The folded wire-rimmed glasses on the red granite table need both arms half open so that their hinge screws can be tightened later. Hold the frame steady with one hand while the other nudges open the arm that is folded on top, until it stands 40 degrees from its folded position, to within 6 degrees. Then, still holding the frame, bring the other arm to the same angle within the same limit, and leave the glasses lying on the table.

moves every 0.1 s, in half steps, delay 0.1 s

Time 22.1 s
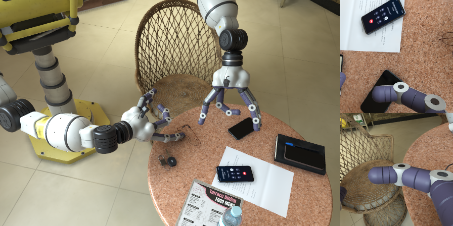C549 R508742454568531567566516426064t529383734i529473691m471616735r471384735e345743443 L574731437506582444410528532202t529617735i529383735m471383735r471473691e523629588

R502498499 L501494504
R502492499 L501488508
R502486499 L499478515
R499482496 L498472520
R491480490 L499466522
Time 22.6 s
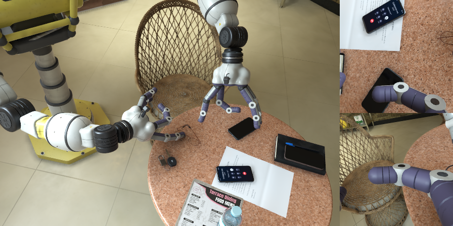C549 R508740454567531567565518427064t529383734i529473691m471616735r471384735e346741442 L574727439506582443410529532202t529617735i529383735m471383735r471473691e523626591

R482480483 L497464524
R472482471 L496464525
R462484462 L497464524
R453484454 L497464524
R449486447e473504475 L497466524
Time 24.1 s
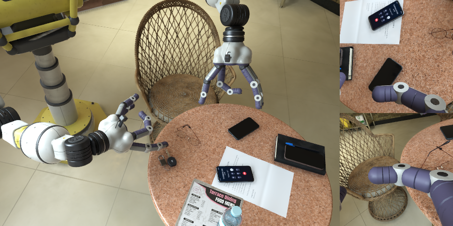C549 R489733435567531567565518427064t529383734i529473691m471616735r471384735e333743431 L573712449506582444410528532202t529617735i529383735m471383735r471473691e522619603

hold
hold
hold
hold
hold
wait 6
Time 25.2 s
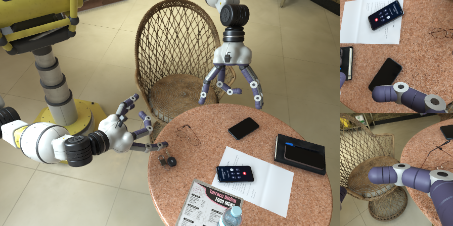C549 R489733435567531567565518427064t529383734i529473691m471616735r471384735e333743431 L573712450506582444410528532202t529617735i529383735m471383735r471473691e522619603

done
